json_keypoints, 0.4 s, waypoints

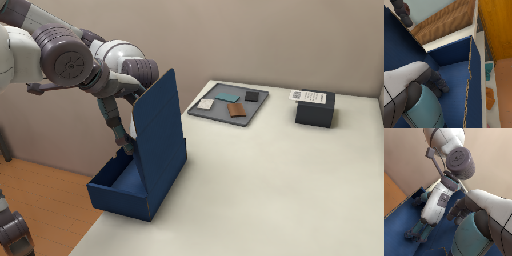R 572 403 988, 29 18 -94, -52 85 0, 93, tips 22 0 153, 30 113 155, 6 114 155. L 498 447 822, 1 0 -100, -87 49 -1, 91, tips 21 -1 153, 30 -112 155, 5 -112 154. Base. Camera 1113 105 1370, -65 54 -53, 66 75 -5
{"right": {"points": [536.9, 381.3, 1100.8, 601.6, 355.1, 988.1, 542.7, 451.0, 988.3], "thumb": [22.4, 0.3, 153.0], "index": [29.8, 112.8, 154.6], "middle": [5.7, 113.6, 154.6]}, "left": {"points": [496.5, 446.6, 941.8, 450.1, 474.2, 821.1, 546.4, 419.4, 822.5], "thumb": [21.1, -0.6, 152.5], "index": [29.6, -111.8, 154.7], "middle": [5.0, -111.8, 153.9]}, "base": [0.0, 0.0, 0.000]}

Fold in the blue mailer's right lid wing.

{"right": {"points": [550.5, 368.5, 1104.6, 609.2, 343.6, 990.5, 556.7, 433.1, 991.1], "thumb": [22.6, 9.1, 154.1], "index": [29.8, 113.0, 154.6], "middle": [5.4, 113.3, 154.7]}, "left": {"points": [495.3, 447.7, 925.8, 448.8, 474.6, 805.6, 543.0, 420.5, 806.1], "thumb": [21.6, -3.7, 153.0], "index": [29.4, -111.9, 154.7], "middle": [5.5, -112.8, 154.9]}, "base": [0.0, 0.1, 0.000]}
